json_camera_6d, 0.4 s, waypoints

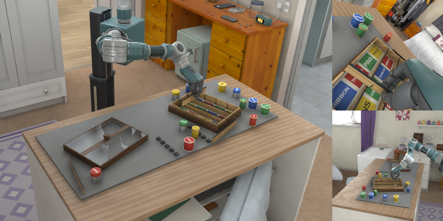R 136 -77 1829, 0 89 45, 82 26 -52, 0, tips 14 39 124, 23 53 125, 5 52 125, -10 43 56, -22 42 51. Base. Camera 1913, 4 -85 -52
{"arm": {"position": [0.136, -0.077, 1.829], "rotation": [0.578, -0.369, 0.728, 0.816, 0.257, -0.518], "gripper": 0.000, "thumb": [0.014, 0.039, 0.124], "index": [0.023, 0.053, 0.125], "middle": [0.005, 0.052, 0.125], "ring": [-0.010, 0.043, 0.056], "little": [-0.022, 0.042, 0.051]}, "base": [0.000, 0.000, 0.000]}

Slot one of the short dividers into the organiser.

{"arm": {"position": [0.135, -0.073, 1.835], "rotation": [0.596, -0.354, 0.721, 0.803, 0.262, -0.536], "gripper": 0.000, "thumb": [0.015, 0.053, 0.119], "index": [0.022, 0.046, 0.122], "middle": [0.005, 0.045, 0.122], "ring": [-0.010, 0.043, 0.056], "little": [-0.021, 0.041, 0.051]}, "base": [0.000, 0.000, 0.000]}
